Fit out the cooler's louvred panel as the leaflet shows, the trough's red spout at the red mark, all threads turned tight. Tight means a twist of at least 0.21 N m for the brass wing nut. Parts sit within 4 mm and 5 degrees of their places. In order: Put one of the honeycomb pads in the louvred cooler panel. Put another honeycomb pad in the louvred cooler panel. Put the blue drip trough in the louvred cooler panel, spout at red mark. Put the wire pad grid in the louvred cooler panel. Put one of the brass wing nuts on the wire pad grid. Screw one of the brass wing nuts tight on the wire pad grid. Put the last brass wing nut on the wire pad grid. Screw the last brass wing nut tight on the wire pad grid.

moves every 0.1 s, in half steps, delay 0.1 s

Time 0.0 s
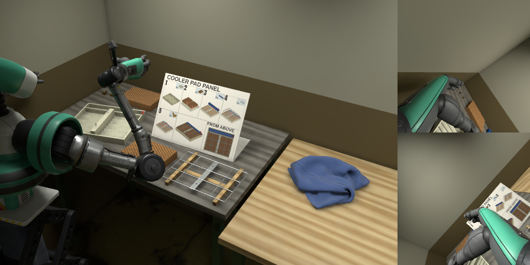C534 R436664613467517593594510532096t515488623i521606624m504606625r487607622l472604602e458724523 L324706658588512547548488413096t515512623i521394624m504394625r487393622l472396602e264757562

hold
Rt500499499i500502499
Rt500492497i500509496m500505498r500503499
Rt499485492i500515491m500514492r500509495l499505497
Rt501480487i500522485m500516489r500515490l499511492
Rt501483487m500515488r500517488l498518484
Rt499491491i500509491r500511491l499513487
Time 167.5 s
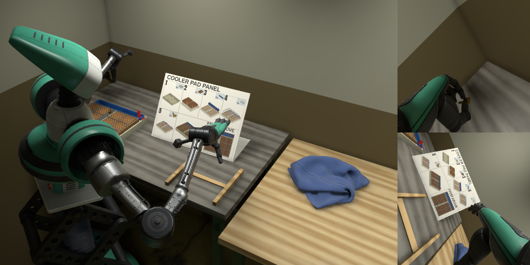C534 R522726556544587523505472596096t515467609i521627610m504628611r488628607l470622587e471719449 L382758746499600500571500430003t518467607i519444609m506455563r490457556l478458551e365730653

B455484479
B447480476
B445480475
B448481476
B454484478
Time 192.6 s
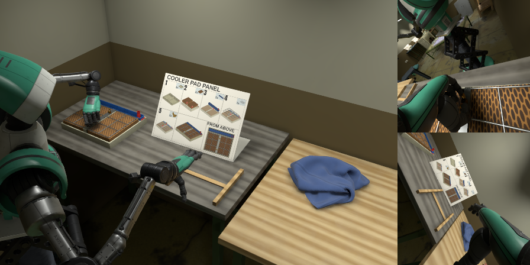C534 R495725507547586518516472595096t515467609i521627610m504628611r488628607l470622587e431718407 L374765654500600501512499599007t517469606i518437609m507456574r490459566l479461560e317699629

L500498500498524499500i501502498
hold
L498500499500500500500
hold
L500500500500494500500t501500500i500501499
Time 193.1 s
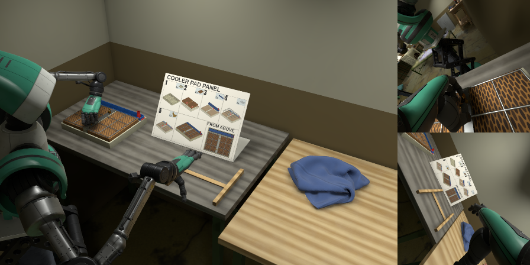C534 R495725507547586518516472595096t515467609i521627610m504628611r488628607l470622587e431719407 L374764654500600500530500595007t517468606i518438608m507456574r490459566l479461560e322694631

L499498502500454500500
L499496502500408500500e442560471
L500492500501384498500
L500484500501380498500i500499501e420580439
L502480501501380498500e424570430
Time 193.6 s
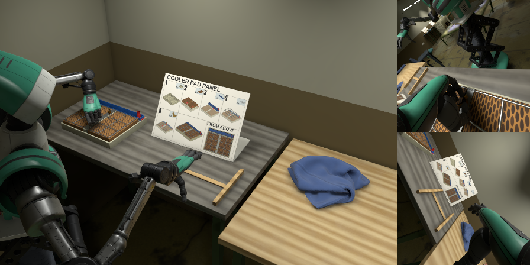C534 R495725507547586518516472595096t515467609i521627610m504628611r488628607l470622587e431719407 L374763654500600500464500593006t518468606i518438607m507456574r490459566l479461560e312705625

L500480500500378500500e429560423
L500488500500378500500e434552417
L500496500500378500500e441540415
L498500499500378500500
L498500499501380498500e462532421
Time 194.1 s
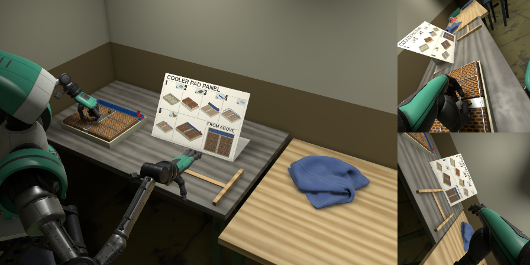C534 R495725507547586518516472595096t515467609i521627610m504628611r488628607l470622587e431719407 L373760655499600500400499496007t518468606i518437608m507456574r490459566l479461560e291721601

L500500500503382499500e491558428
L501500498503384499500e515570444
L501500498502382501500
L501500498500380500500
L501504498502378501500
